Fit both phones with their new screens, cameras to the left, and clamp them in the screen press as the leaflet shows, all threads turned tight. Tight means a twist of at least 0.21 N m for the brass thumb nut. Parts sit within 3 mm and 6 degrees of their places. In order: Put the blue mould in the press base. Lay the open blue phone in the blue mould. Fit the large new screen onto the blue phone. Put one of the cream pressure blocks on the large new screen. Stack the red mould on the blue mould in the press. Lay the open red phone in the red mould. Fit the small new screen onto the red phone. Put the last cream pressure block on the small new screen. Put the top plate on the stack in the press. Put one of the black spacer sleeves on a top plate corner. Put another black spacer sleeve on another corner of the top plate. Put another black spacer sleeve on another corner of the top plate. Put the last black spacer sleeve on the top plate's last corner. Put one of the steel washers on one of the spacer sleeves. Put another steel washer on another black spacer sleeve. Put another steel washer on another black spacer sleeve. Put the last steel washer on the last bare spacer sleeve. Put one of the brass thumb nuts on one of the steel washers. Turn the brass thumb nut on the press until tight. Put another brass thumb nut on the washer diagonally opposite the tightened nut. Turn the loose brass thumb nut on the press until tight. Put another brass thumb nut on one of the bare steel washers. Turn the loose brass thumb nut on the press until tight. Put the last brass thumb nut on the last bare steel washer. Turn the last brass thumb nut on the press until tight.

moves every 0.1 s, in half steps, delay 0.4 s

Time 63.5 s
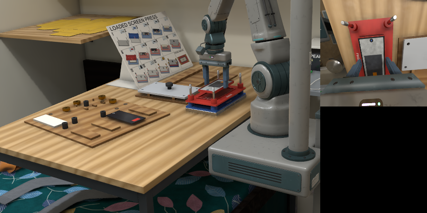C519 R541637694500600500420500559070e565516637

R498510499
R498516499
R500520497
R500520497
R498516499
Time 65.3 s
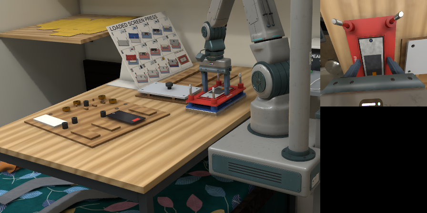C519 R541643694500600500420500559079e563518641

R403452465500556500500
R390462462500564500493
R387474460498566499500
R385492458499568502500
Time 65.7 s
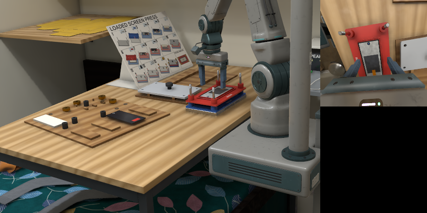C519 R536635692500600501426499567080e564515634

R385510458499568502500
R384522457499568502500
R382528459500568500500
R384530457500570500500e416530497
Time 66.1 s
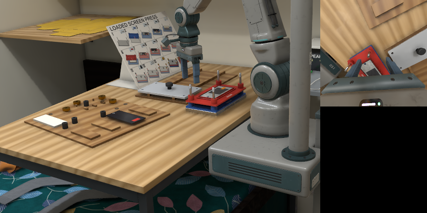C519 R515627684500600501461500592073e559515630

R385530458500570500500
R388530458500568503500
R393528462500564503500
R409524467500554503500
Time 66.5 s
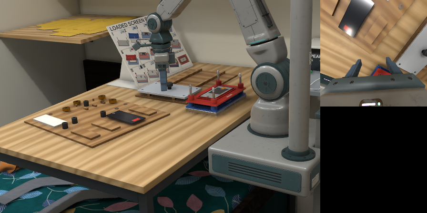C519 R491630676500600500509500600073e546519632

R434518477502538501500
R464510487500522500500
R487502495
hold
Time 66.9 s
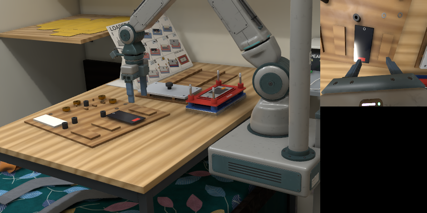C519 R465637666500600500559500581073e525529629

hold
hold
hold
R499520502
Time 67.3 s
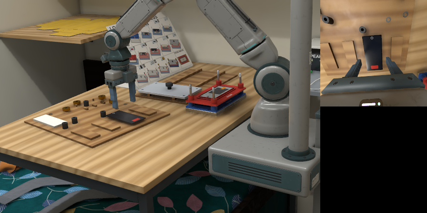C519 R458639664501600500570500572073e521531628

R499540502
R499552502
R499548502
R500536500
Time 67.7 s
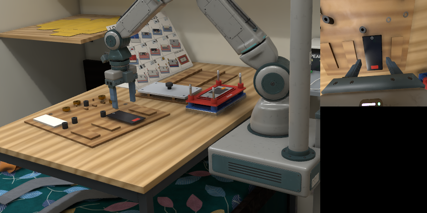C519 R458639664500600500570500572073e522531628

R500522500
R500510500
hold
hold
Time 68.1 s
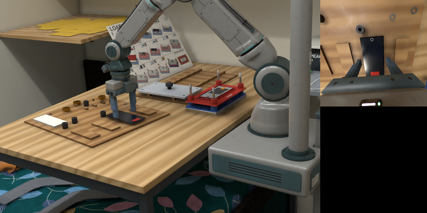C519 R458650664500600500570500572073e517536630

R502498501502500501460
R502498501502500501460
R500500500500500500460
R500500500498500499490
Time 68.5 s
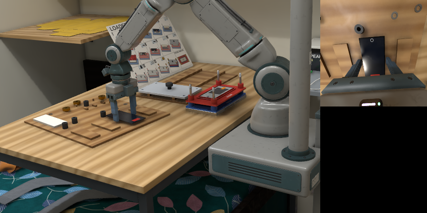C519 R458651664500600500570500572073e516536631

R500500500500500500490
R500500500500500500490
hold
hold
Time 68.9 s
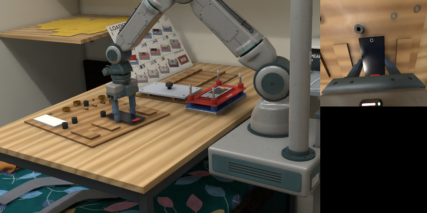C519 R458651664500600500570500572065e517536630

hold
hold
R508478503500498500500
R518454506500490500500
R546436516500474500500
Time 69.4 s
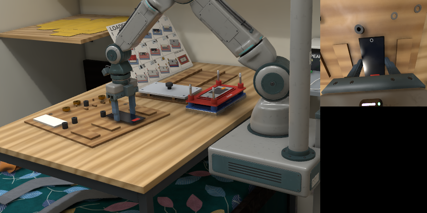C519 R458651664500600500570500572065e516536630

R573432527500458500500
R597432535500446500500
R609438539498436499500
R615444542498432499500
